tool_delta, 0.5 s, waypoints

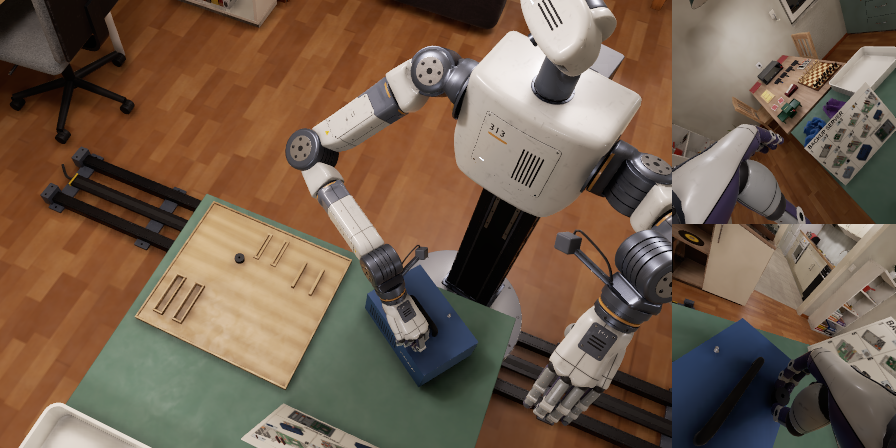R 204 1372 527, 3 100 -4, 59 -4 -80, 17, tips 14 32 124, 24 63 125, 6 65 125, -10 40 60, -21 39 54. L 336 884 285, 0 100 0, 62 0 79, 96, tips 15 12 123, 21 -106 124, 4 -106 125, -13 -107 122, -28 -104 102. Base. Camera 1487, 2 86 51, 100 -3 0

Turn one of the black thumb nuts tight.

R501502500499494626485t503514496i499491497m500492497r500501497l500501498 L500500500500500500500 B500500500
